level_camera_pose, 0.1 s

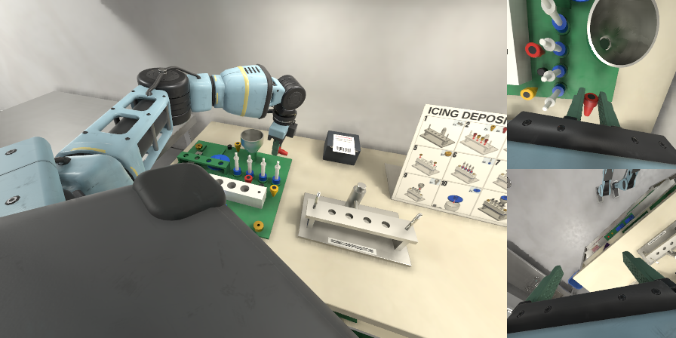R 425 104 -125, 0 100 0, -67 0 75, 110. L 80 428 567, -8 99 11, 41 -7 91, 25. Base. Head 48 43. Camera 1409, 0 68 74, 100 0 0
R606526219500600500433500575110 L520607392492599511541493591025 B500500500 E500500

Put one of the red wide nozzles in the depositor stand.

L525604387497598520552484584014
